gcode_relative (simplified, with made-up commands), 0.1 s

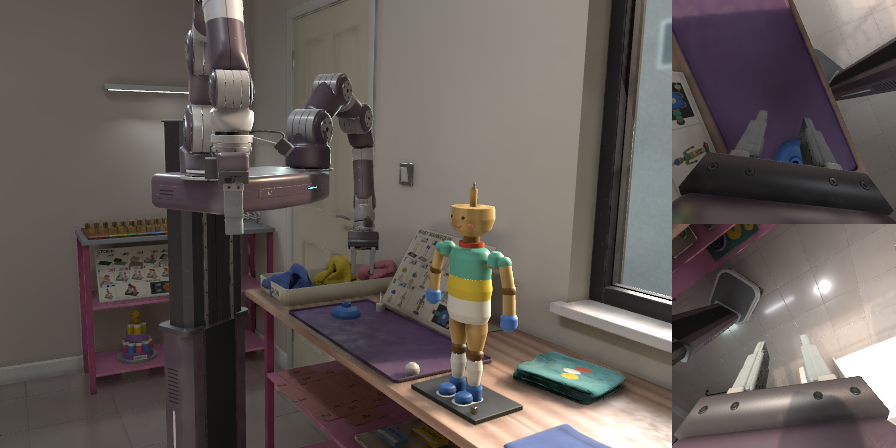R 304 -392 448, 0 0 -100, 68 -73 0, 45. L 91 438 180, 19 -37 -91, -89 -45 -1, 46. Base. Camera 988 -1162 606, -52 84 -15, 85 53 1

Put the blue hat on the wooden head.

T1 G91 G1 X0.0 Y0.0 Z0.0 A-0.1 B-0.1 C0.0 S44.8
T2 G91 G1 X-20.2 Y14.5 Z-16.1
